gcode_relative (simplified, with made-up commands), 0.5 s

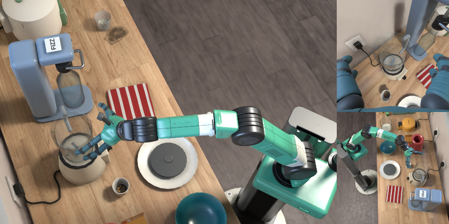R 362 -659 360, 10 -76 -64, -99 -13 0, 126, tips 19 -92 135, 18 92 135, -18 92 135, -18 -91 135. Camera 873 -166 1870, -41 -18 -89, -46 89 3

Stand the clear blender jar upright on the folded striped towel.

G91 G1 X3.7 Y-18.7 Z-17.1 A0.3 B0.1 C-0.5 S126.1
